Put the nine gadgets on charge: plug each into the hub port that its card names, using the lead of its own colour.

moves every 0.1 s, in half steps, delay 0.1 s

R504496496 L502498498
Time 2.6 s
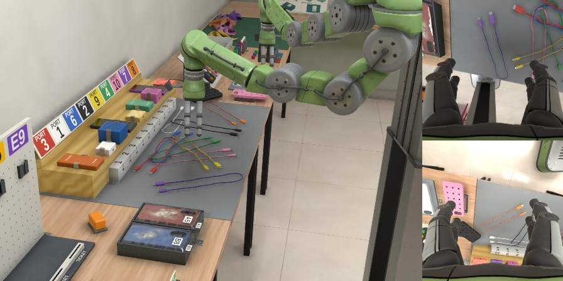C524 R562668835500600500501500400126t518426647i518574647m482574647r482426647e587617763 L490667661500600500499500600126t518574647i518426647m482426647r482574647e556620623

hold
hold
R502498496
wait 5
R502498494 L504498494
R492498484t500506500i500494500m500494500r500506500 L500498480500496500500
R479496470500502500500t500512500i500489500m500489500r500511500 L493498464500492500500
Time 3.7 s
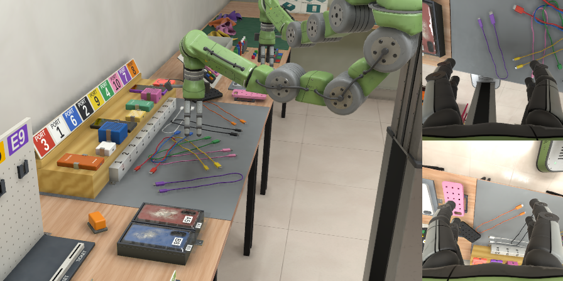C524 R561668835500600500501500400126t518426647i518574647m482574647r482426647e587617763 L490667660500600500499500600126t518574647i518426647m482426647r482574647e556619623

R465496455500504500500t500511500i500489500m500489500r500511500 L485500442500488500500
R453498439500506500500t500509499i500489499m500489499r500511499 L480500420500484500500
R440498421500506500500t500506500i500489500m500489500r500511500 L478500398500480500500
R434496410500506500500t500505500i500489500m500489500r500511500 L477498385500478500500
R434496404500506500500t500506500i500488500m500488500r500512500 L481498378500476500500
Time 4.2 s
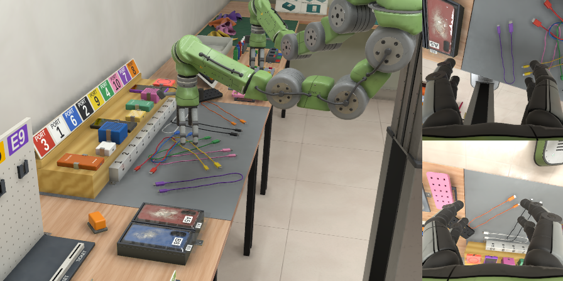C524 R547668819500600501496501400095t518442647i518554647m482554647r482446647e581629753 L484667639500600500483500599126t518574647i518426647m482426647r482574647e554622612

R440498403498508500500t500507500i500489498m500489498r500511498 L487498378500474500500
R446498399498508500500t500508500i500489494m500489494r500511494 L495498378500474500500
R450498397498508500500t500508500i500488488m500488488r500512488 L501498376500474500500
R456496395498508500500t500508498i500488486m500488486r500513486 L507498376498474500500
R460496395498508500500t500509494i500489489m500489489r500511489 L511498376498474500500
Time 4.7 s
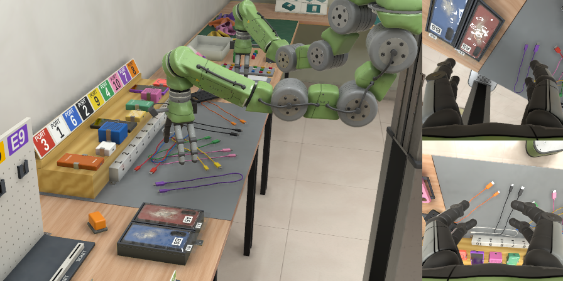C524 R533668796500600501490501401068t518453647i518537639m482537639r482463639e577633739 L481667610500600501462499593126t518574647i518426647m482426647r482574647e555624600

R464498395498508500500t500509491i500490495m500490495r500510495 L515498378498474500500
R468498397498508502500t500510487i500490498m500490498r500509498 L521500379500474500500
R476496399500508502500t500511490i500495500m500495500r500505500 L527500383500474500500
R482498398500506500500t500509493i500495500m500495500r500505500 L533500385500474500500
R486500398498506500500t500508497 L539498387498474500500
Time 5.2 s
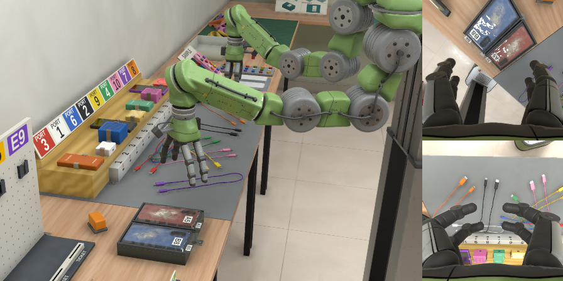C524 R525668769500600501483501402038t518469633i518523631m482523631r482477631e578633722 L486667579500600501442499581126t518574647i518426647m482426647r482574647e560625586

R490504398498508500500t500508499 L543500389498476500500
R496510402498508500500t500503499i500498499m500498499r500502499 L547502393498474498500
R502518404498508500500t500506498i500491496m500491496r500509496 L552504397500474498500
R506524406498508500500t500502500i500501500m500501500r500499500 L558504401500474500500
R510532406498508500500t500503499i500495498m500495498r500504498 L562504405498474500500e535500467
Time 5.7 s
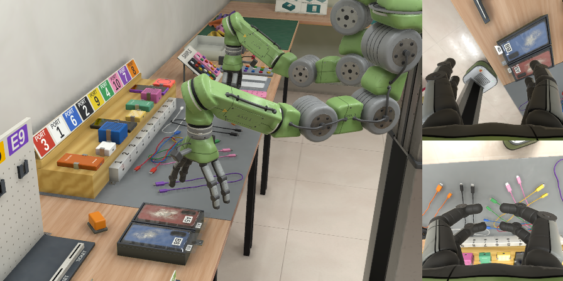C524 R523671743500600501476501403023t518478629i518517629m482517629r482483629e584636707 L497668551500600501424499565126t518574647i518426647m482426647r482574647e567627575

R516536410498508500500t500500501i500504502m500504502r500496502 L566506408498474500500
R520540414498508500500 L570506412500474498500
R524546415498506500500 L574508416500474498500
R526548417498506500500 L574506420498474500500
R532548421500508500500r500499500 L578510426498474500500
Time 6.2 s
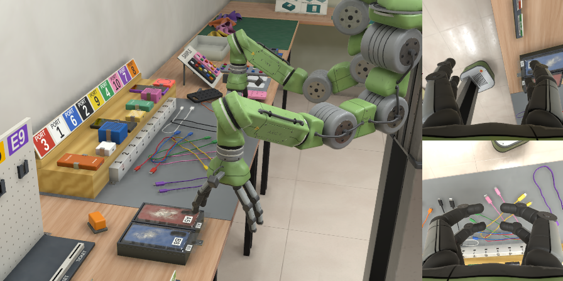C524 R527682717499600500469500405025t518479630i518520630m482520630r482480630e596648695 L517670525499600501410499544126t518574647i518426647m482426647r482574647e578629566

R536548425500508500500 L582508430498474498500
R538548429498508500500 L585506436500474498500
R540546433498508498500 L587506440500474498500
R545544437498508498500 L589508446500474500500
R547542439498508500500 L591508450498474500500
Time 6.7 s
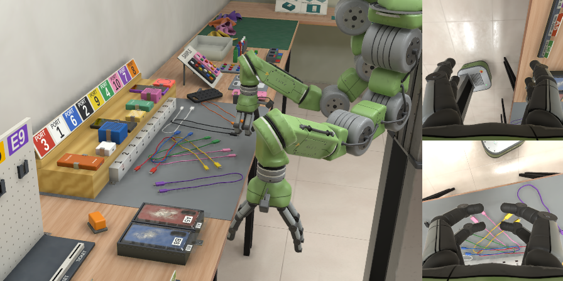C524 R536693700500600501462501407025t518479630i518520631m482520631r482479630e606657690 L536672509500600501403500524126t518574647i518426647m482426647r482574647e586630563

R551538445498508500500 L593506456498474498500
R553534449498506500500 L593504460500474498500
R553528453498506500500 L591504466500476498500
R551522459498508500500 L587504472500478500500
R543514469 L574500480500480500500
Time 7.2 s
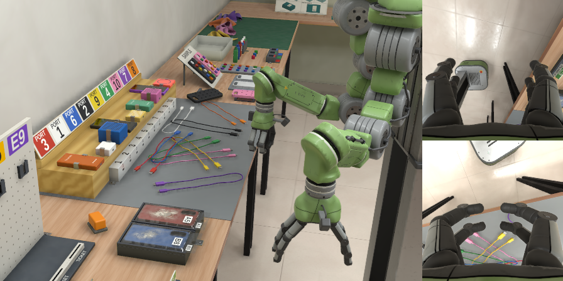C524 R549702686500600500456500410025t518479630i518520631m482520631r482479630e621663689 L560674498500600501400500501126t518574647i518426647m482426647r482574647e596632562

R535508477500504500500 L562500487500484498500
R528504485500504500500 L544500491500488498500
R520502490 L530500495498492498500
R510500496 L516498498
hold
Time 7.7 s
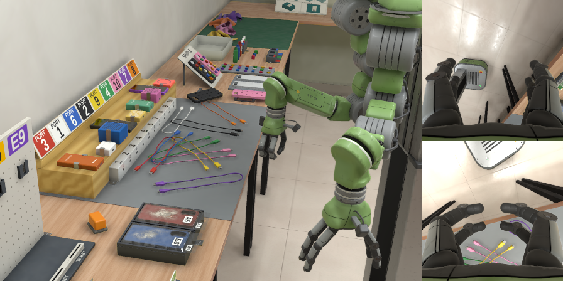C524 R556704681499600500453500412025t518479630i518520631m482520631r482479630e630663692 L572674494500600500401500489126t518574647i518426647m482426647r482574647e602633562

L502498502500500500500
Re506460500 L500498502
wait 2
L502498504
L502496504
hold
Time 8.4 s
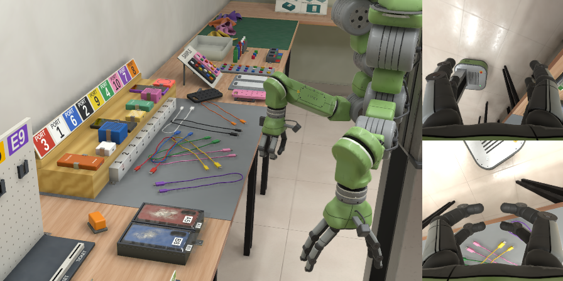C524 R556704681500600500453500412025t518479630i518520631m482520631r482479630e630663692 L572674495500600500401500489126t518574647i518426647m482426647r482574647e602633562

hold
hold
B502499502
B510494509
B523488519
B536482529
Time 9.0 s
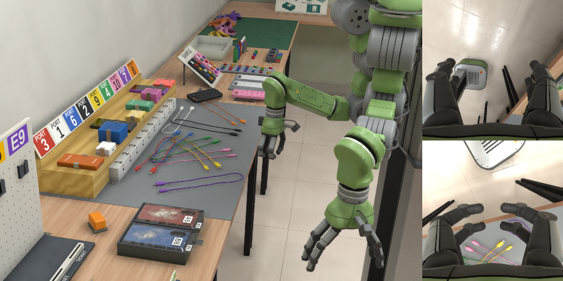C524 R554703680499600501455500411025t518479630i518520631m482520631r482479630e628663692 L573674494499600500401499487126t518574647i518426647m482426647r482574647e601633563

B547477537
B554473543
B557471546
B556472546
B552475543
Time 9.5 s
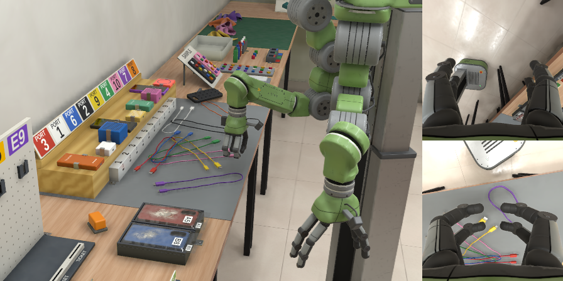C524 R521704681500600500468500405025t518479630i518520631m482520631r482479630e596663702 L567674500500600500404500473126t518574647i518426647m482426647r482574647e587633570

R508496498 B545478538
B535482530
B524488520
B511495509
hold
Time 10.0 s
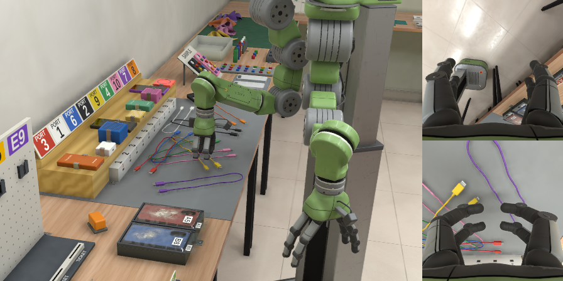C524 R498704677500600500479500402025t518479630i518520631m482520631r482479630e567663707 L563674502500600500407500463126t518574647i518426647m482426647r482574647e574633575

hold
hold
hold
hold
hold
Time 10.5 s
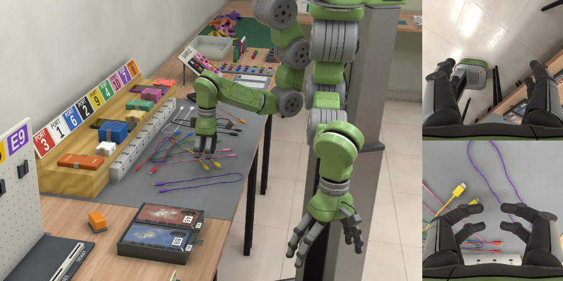C524 R499704677499600500479500402025t518479630i518520631m482520631r482479630e567663707 L565674502500600500407500463126t518574647i518426647m482426647r482574647e574633575

hold
hold
hold
hold
R500490502e500492500 L502490502e500492500
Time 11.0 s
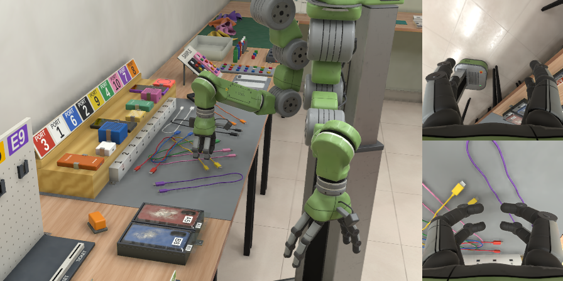C524 R499704677499600500479500402025t518479630i518520631m482520631r482479630e566663707 L564674502500600500407500463126t518574647i518426647m482426647r482574647e574633575

R500476502e500476500 L500474502e500476500
R500460502e500460500 L498456502e500460500
R500450502e498454500 L500448502e500452500
R500446502e498452498 L502446502e500450500
R502452502e500452500 L502452502e500452500
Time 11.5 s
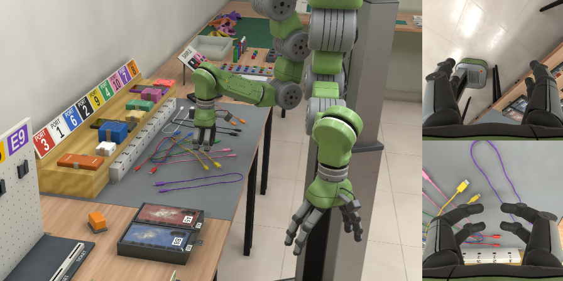C524 R499695677500600500479500402025t518479630i518520631m482520631r482479630e566656707 L564665502500600500407500463126t518574647i518426647m482426647r482574647e574626575

R502464502e502458502 L502464502e500462502
Re502476500 L502482504
R500496502
hold
hold
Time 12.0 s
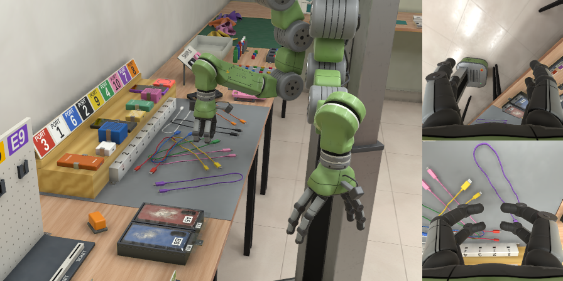C524 R499689677500600500479500402025t518479630i518520631m482520631r482479630e566648707 L564659502500600500407500463126t518574647i518426647m482426647r482574647e574618575

hold
R490506496 L500498502
R476514491500498500500
R458524485500490500500
R444530483500478500500
R430532484500458500500
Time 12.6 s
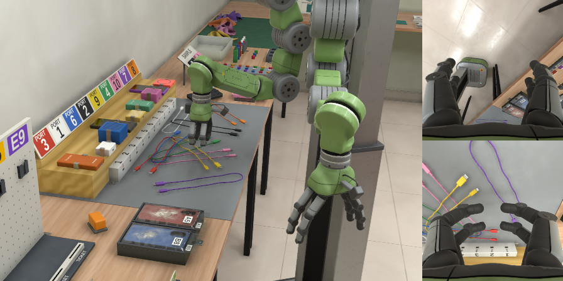C524 R494692675500600500482500402025t518479630i518520631m482520631r482479630e562649705 L564659502500600500407500463126t518574647i518426647m482426647r482574647e574618575

R422530488498442500500
R424518504498434500500
R430506520500430502500
R439496535500430502500
R445494543500430502500
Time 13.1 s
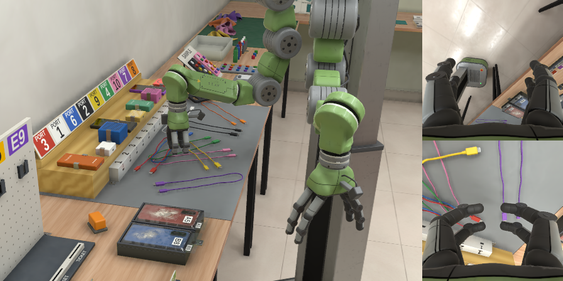C524 R475698674501600500531500405025t518479630i518520631m482520631r482479630e546650698 L564659502500600500407500463126t518574647i518426647m482426647r482574647e574618575

R447502547500430502500
R447512545500430502500
R451530543500434500500
R459544537500438500500
R473556525500448502500
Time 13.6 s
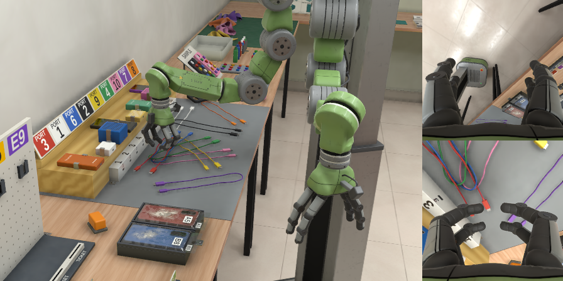C524 R460701685501600500581499441025t518479630i518520631m482520631r482479630e535648698 L564659502500600500407500463126t518574647i518426647m482426647r482574647e574618575

R484556514500460502500
R496546506500476502500
R500532504
R502518502500498502500
hold
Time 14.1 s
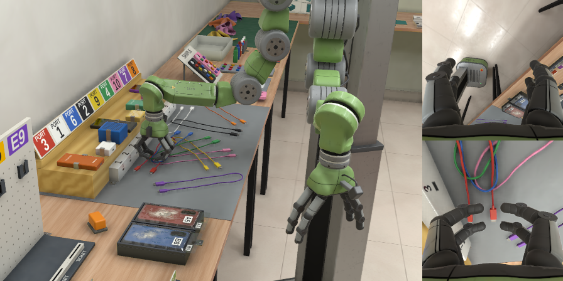C524 R456713689501600500595499468025t518479630i518520631m482520631r482479630e532649698 L564659502500600500407500463126t518574647i518426647m482426647r482574647e574618575

hold
hold
R504514498500498500500
R506528496
R504534498502498502500
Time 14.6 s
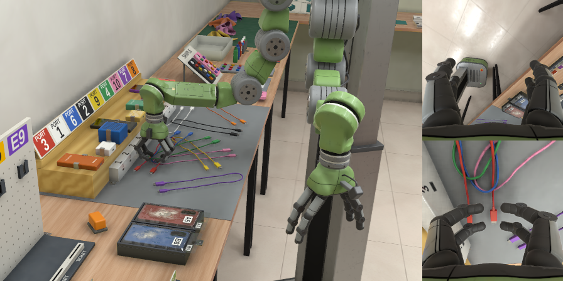C524 R456715688500600500595500469025t518479630i518520631m482520631r482479630e533649698 L564659502500600500407500463126t518574647i518426647m482426647r482574647e574618575

R502532500
R502528502500500500500
R500520502
R500512502
R502508502
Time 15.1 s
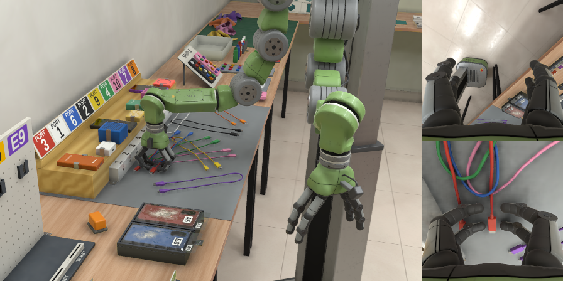C524 R456723688500600500595500469025t518479630i518520631m482520631r482479630e532650698 L564659502500600500407500463126t518574647i518426647m482426647r482574647e574618575

hold
Ri500501500
Rt500503500i500498500m500498500r500502500
Rt500505500i500496500m500496500r500505500
hold
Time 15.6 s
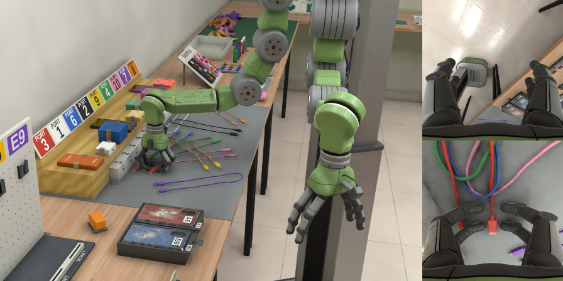C524 R456724688500600500595500469023t518480630i518520630m482520630r482480630e532650698 L564659502500600500407500463126t518574647i518426647m482426647r482574647e574618575

Rt500504501i500496501m500496501r500504501
Ri500496501m500496501r500504501
Rt500502501i500496501m500496501r500504501
Rt500503500i500495500m500495500r500505500
Rt500504500i500495500m500501500r500500499
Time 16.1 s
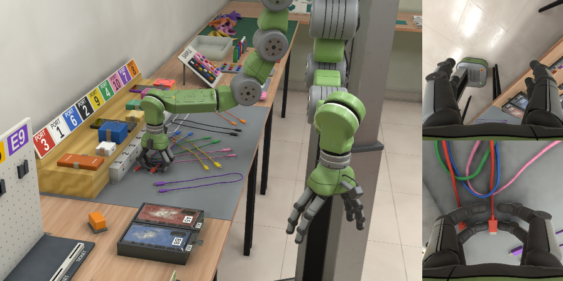C524 R456723688500600500595501469012t518486631i518514631m482515631r482485631e532650698 L564659502500600500407500463126t518574647i518426647m482426647r482574647e574618575

Rt500504500i500495500r500499500
Rt500504500i500495500m500501500
Rt500503500i500495500
Rt500504500i500495500
Ri500495500
Rt500504500i500495500
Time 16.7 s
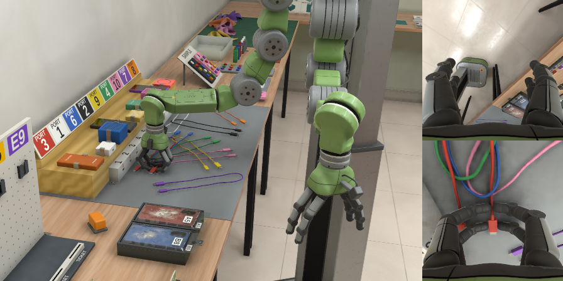C524 R456723688500600501595500469000t518491631i518507631m482515631r482485631e532650698 L564659502500600500407500463126t518574647i518426647m482426647r482574647e574618575

R502504502t500503497i500494496m500494497r500506497
Rt500511491i500481487m500481489r500519489
Rt500519484i500472475m500472479r500528478
Rt500520483i500470473m500471477r500530476
R502500502t500519484i500471474r500529478 L502498502
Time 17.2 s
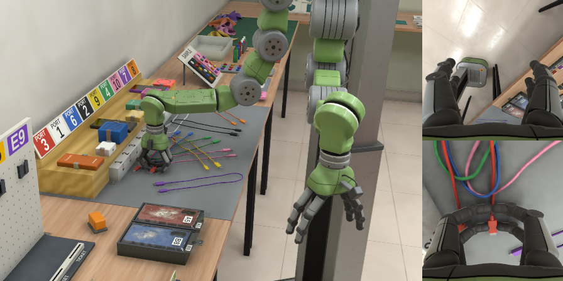C524 R456724688500600501595500469000t518493629i518505629m482513629r482487628e532650697 L564659502500600500407500463126t518574647i518426647m482426647r482574647e574618575

R502492502t500518486i500472476r500528480
R502482502
R502472502
R502466502m500471478
R500466500
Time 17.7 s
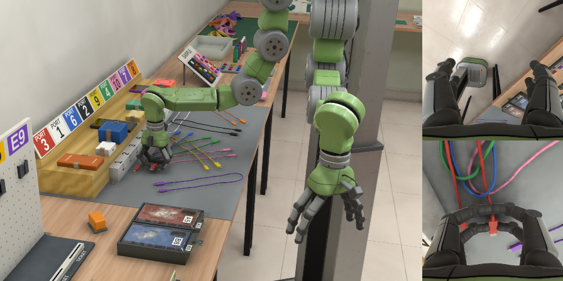C524 R457720688500600500595500469000t518495628i518503629m482513629r482488627e533650698 L564659502500600500407500463126t518574647i518426647m482426647r482574647e574618575

R500472500
R502486502t500518486
hold
hold
hold
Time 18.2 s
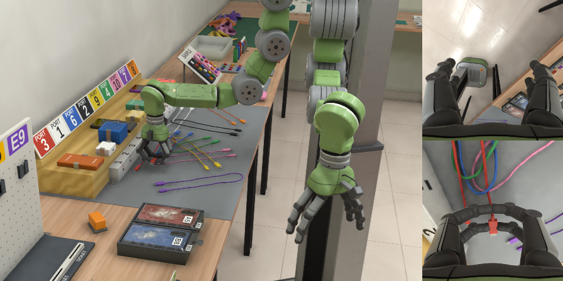C524 R457715688500600500595500469000t518494629i518504629m482513629r482488627e533649698 L564659502500600500407500463126t518574647i518426647m482426647r482574647e574618575

R502490502500508500500
R502480502500518500500
R504472504500528500500
R506470508500538500500
R512470514498548498500
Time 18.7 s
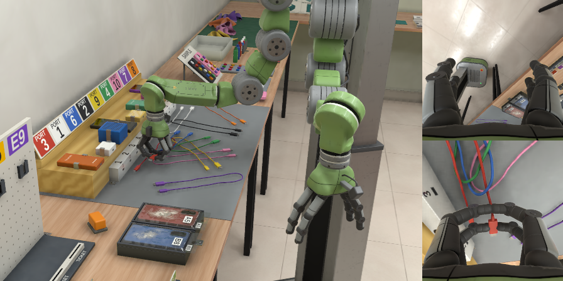C524 R457711688500600500590500456000t518494629i518504629m482513629r482488627e533649698 L564659502500600500407500463126t518574647i518426647m482426647r482574647e574618575

R518474518496556496500
R523482521496562496500
R525490525496564498500
R525502525496564498500
R525508525496562496500
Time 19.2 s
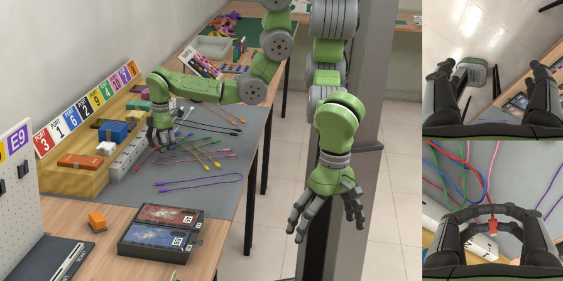C524 R462706693501600497555497416000t518494629i518504629m482513629r482488627e537649699 L564659502500600500407500463126t518574647i518426647m482426647r482574647e574618575

R523516523494562496500
R521522524494562498500
R511526524496562500500
R497530526496560500500
R473530527496552502500
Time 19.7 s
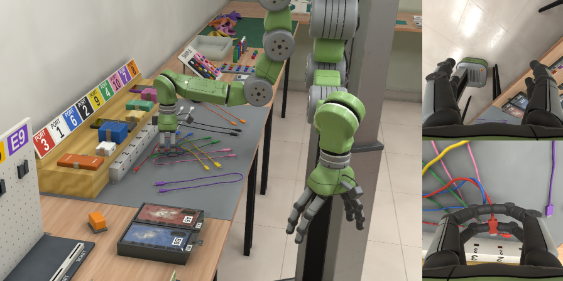C524 R466712699500600492501492400000t518494629i518504629m482513629r482488627e543651700 L564659502500600500407500463126t518574647i518426647m482426647r482574647e574618575

R455530525496540502500
R444524521496522502500
R446518517
R458510513
R474506509
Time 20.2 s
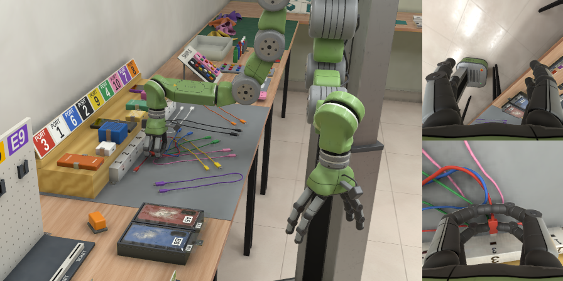C524 R454718704497599489478489403000t518494629i518504629m482513629r482488627e533650702 L564659502500600500407500463126t518574647i518426647m482426647r482574647e574618575

R488502506
hold
hold
R502500500
hold
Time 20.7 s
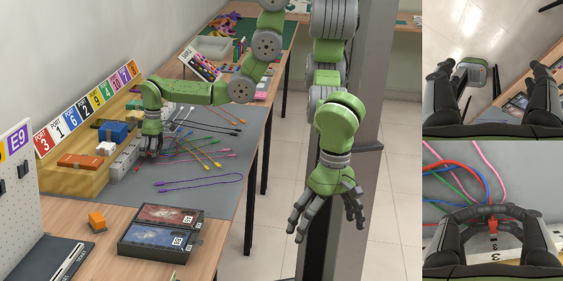C524 R451719705496599489478489403000t518494629i518504629m482513629r482488627e530650702 L564659502500600500407500463126t518574647i518426647m482426647r482574647e574618575

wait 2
R500496502
R498496504500502498500
R496496504
R494498504
R492498502
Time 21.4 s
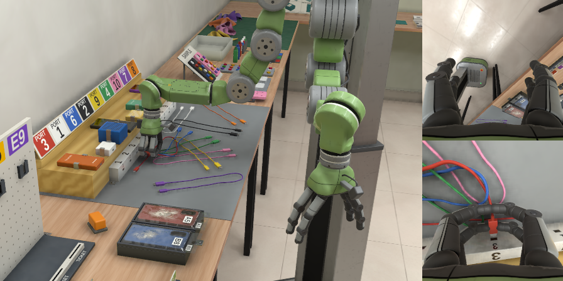C524 R450719705497599489477489403000t518494629i518504629m482513629r482488627e528649703 L564659502500600500407500463126t518574647i518426647m482426647r482574647e574618575

R492498502
R492500504
R492500504
R490498504
R488498504
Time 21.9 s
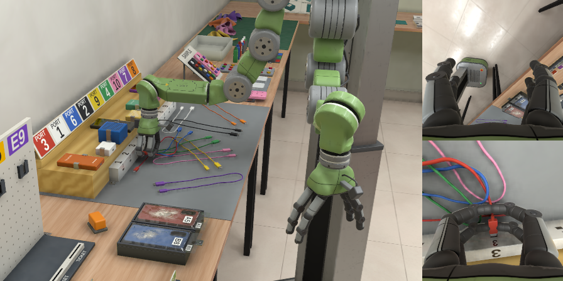C524 R448719705497599490477489403000t518494629i518504629m482513629r482488627e526649703 L564659502500600500407500463126t518574647i518426647m482426647r482574647e574618575

R484498504
R480498506
R478498507
R476496509r500528481
R476496509
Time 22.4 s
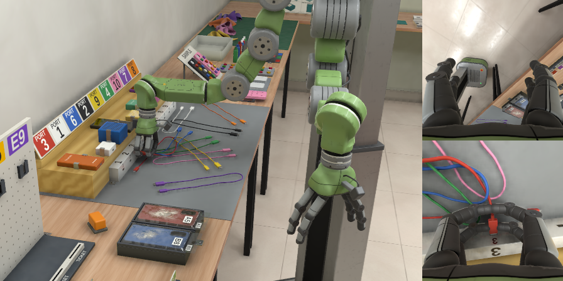C524 R447719705498599489477489403000t518494629i518504629m482513629r482488627e523648703 L564659502500600500407500463126t518574647i518426647m482426647r482574647e574618575

R484498506
R490496504
R496496502
R496498502r500528480
hold
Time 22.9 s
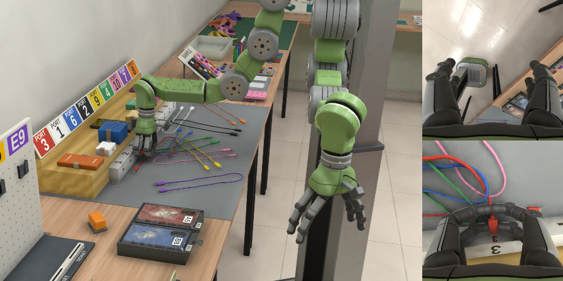C524 R446719706497599490477489403000t518494629i518504629m482513629r482488628e523648703 L564659502500600500407500463126t518574647i518426647m482426647r482574647e574618575

hold
hold
Rt500516488i500476480m500473481r500525483
Rt500504495i500491491m500485491r500513493
Rt500490501i500510500m500501500r500497501
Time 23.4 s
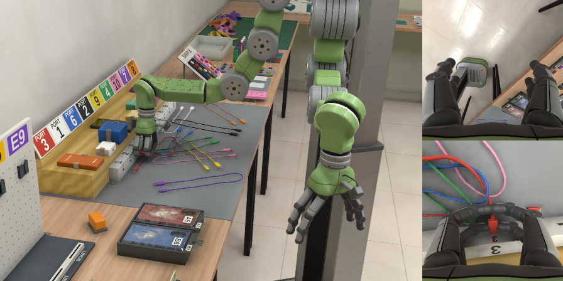C524 R446719706497599490477489403000t518494629i518504629m482513629r482488628e523648703 L564659502500600500407500463126t518574647i518426647m482426647r482574647e574618575

Rt500485503i500517502m500508502r500491503
Rt500485503i500518502m500509502r500490503
Rt500491501i500512502m500508501r500491502
Rt500498499i500505500m500503500r500497500
Ri500500501
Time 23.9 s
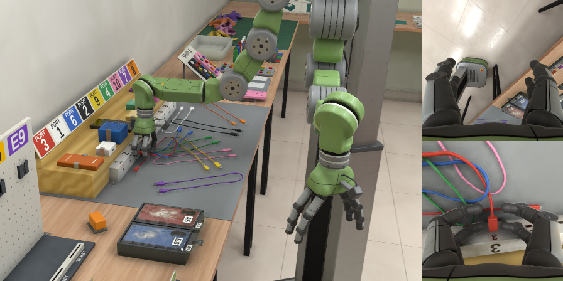C524 R445719706497599490477489403028t518478631i518522631m482522631r482477631e523648703 L563659502500600500407500463126t518574647i518426647m482426647r482574647e574618575

Ri500499500m500499500
Rm500499500r500501500
R502492500
R502478500
R504458492502498500500
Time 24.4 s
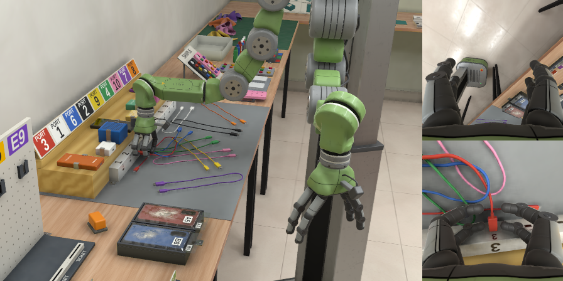C524 R445718706497599490477489403026t518479630i518521631m482521631r482479630e523648703 L564659502500600500407500463126t518574647i518426647m482426647r482574647e574618575

R502442482506498498500
R497444458508498498500t500504500i500495500m500495500r500505500
R490462428510500498500
R488492420510500496500t500504500i500495500m500495500r500505500
R487522436508498496500t500503500i500495500m500495500r500505500
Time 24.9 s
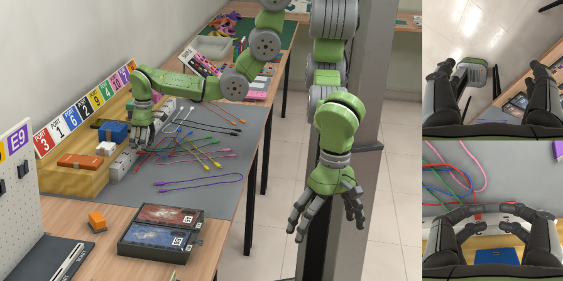C524 R444706695498600496478496403019t518482630i518517631m482518631r482482630e523647700 L564659502500600500407500463126t518574647i518426647m482426647r482574647e574618575

R489536462506498498500i500495500m500495500r500505500
R494534484t500503500i500495500m500495500r500505500
R498522496t500503500i500496500m500496500r500504500
Rt500504500
R502500502t500504500
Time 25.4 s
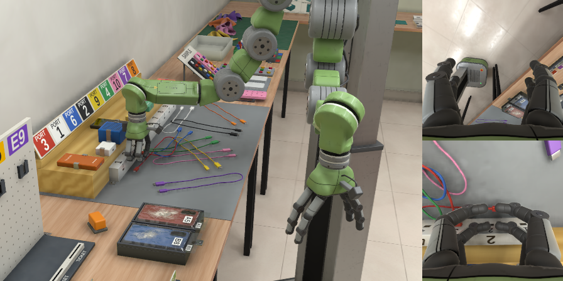C524 R442714688501600500478500402008t518486630i518511631m482511631r482489631e518646696 L564659502500600500407500463126t518574647i518426647m482426647r482574647e574618575

Rt500500499i500497499m500497499r500503499
Rt500504497i500491495m500491495r500509495
R498508500t500501500i500498499m500498499r500502499
R496524498502500500500t500504499i500495497m500495497r500505497
R496534496t500500502i500505503m500503502r500497502
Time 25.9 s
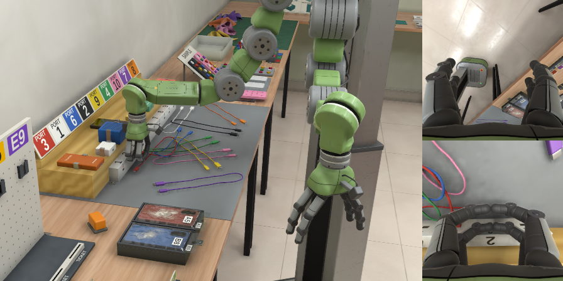C524 R442715687500600500478500402000t518490629i518506628m482507629r482493629e518646696 L564659502500600500407500463126t518574647i518426647m482426647r482574647e574618575

R498534498i500504502m500503502r500497502
R500526500
R504520502
R504510502
R506504502
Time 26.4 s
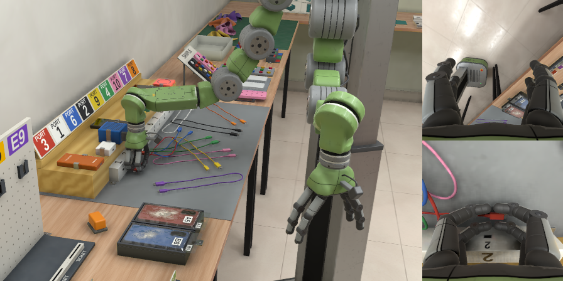C524 R441722687501600501478501402003t518490630i518509630m482510631r482490630e516645696 L564659502500600500407500463126t518574647i518426647m482426647r482574647e574618575

R516502500
R528500497
R536500497
R538498497
R538500497
